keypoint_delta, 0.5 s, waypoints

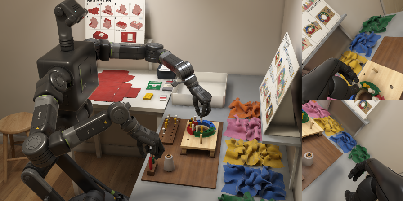R -43 829 1149, 0 100 0, 100 0 -5, 30, tips 15 24 124, 23 69 126, 6 69 125, -10 40 66, -21 39 59. L 195 865 1507, 2 100 -1, -75 2 66, 2, tips 15 -38 124, 24 -54 125, 6 -57 126, -10 -41 57, -21 -40 52. Base. Camera 1039, -2 46 89, 100 5 0

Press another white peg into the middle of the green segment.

R500500500504500501495500501t500500500m500499500r500500500l499500500 L522532494505500496499500502t500490497i499504499m500507497r499498498l500498499 B500500500
